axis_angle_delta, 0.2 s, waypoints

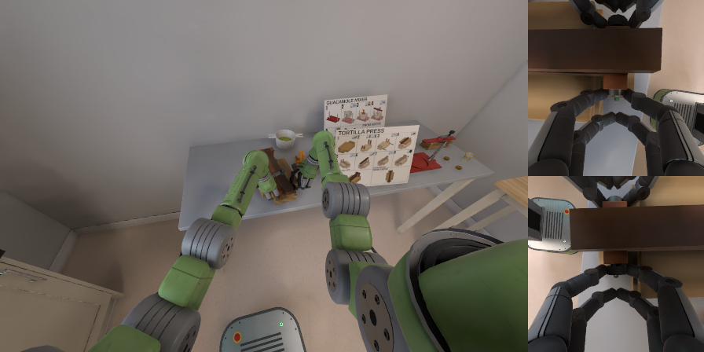R 605 -293 70, -2 31 -95, 99 12 1, 22, tips 18 -18 147, 18 20 146, -18 7 143, -18 -7 143. L 590 -164 69, 10 -30 -95, -99 -12 -6, 19, tips 18 16 147, 18 -19 146, -18 -6 143, -18 6 143. Base. Camera 113 -19 730, 66 -15 -74, -22 -98 0

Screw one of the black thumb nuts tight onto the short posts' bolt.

right position: 0.1 -0.1 -0.1; rotation: 0.06 -1.00 0.00 5.6; gripper: 2.3; thumb: 0.0 0.0 0.0; index: 0.0 0.1 0.0; middle: 0.0 0.1 0.0; ring: 0.0 -0.1 0.0
left position: 0.0 0.0 0.0; rotation: 0.16 -0.92 0.36 0.1; gripper: 0.4; thumb: 0.0 -1.0 -0.4; index: 0.4 1.6 -0.6; middle: 0.0 0.4 -0.2; ring: 0.0 -0.4 -0.2
base: 0.0 0.0 0.0
